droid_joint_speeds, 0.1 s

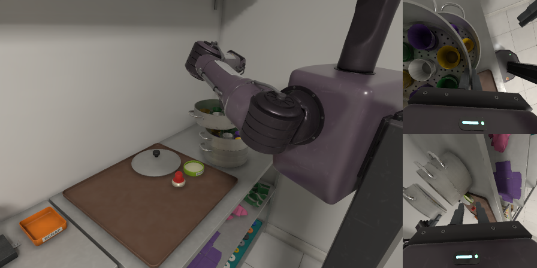R joints -49 33 36 125 -55 6 154, 359 -281 151, 62 58 -53, -71 12 -70, 28. L joints 104 -4 -108 62 -66 27 -112, 541 -115 250, -3 -25 -97, -100 7 1, 5. Torso joints 847. Base. Camera -195 572 676, 73 -51 -45, -55 -83 6

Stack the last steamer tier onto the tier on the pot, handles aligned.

[0.00, 0.00, -0.01, 0.01, 0.00, -0.01, 0.00, 0.75, -0.09, -0.20, -0.13, -0.19, 0.09, 0.06, -0.19, 1.00, 0.000, 0.000, 0.000, 0.00]
